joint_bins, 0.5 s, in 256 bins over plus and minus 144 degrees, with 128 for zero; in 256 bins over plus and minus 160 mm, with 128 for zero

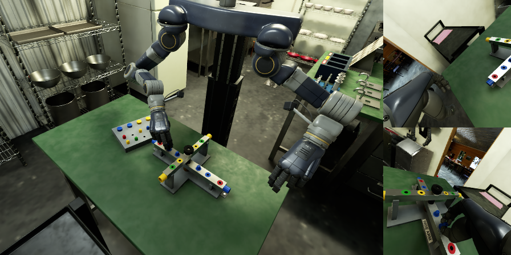R joints 75 42 -114 123 31 -50 24, 377 -36 928, 7 29 -95, 80 55 23, 5, tips 15 36 124, 24 54 126, 6 56 125, -10 43 56, -22 42 51. L joints 87 68 -66 103 80 -80 -11, 442 377 1059, 0 -1 -100, -94 35 -1, 37, tips 15 -21 125, 23 -72 125, 6 -73 125, -10 -40 66, -21 -39 60. Torso joints 624. Base. Camera 881 301 1527, -69 -33 -64, -48 88 6

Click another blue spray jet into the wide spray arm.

116 126 136 128 123 114 131 0 128 128 128 128 128 128 128 128 128 128 128 128 128 128 128 128 128 128 128 128 128 128 98 128 128 128 128 128 128 128 128 128 128 128 128 128 128 128 128 128 128 128
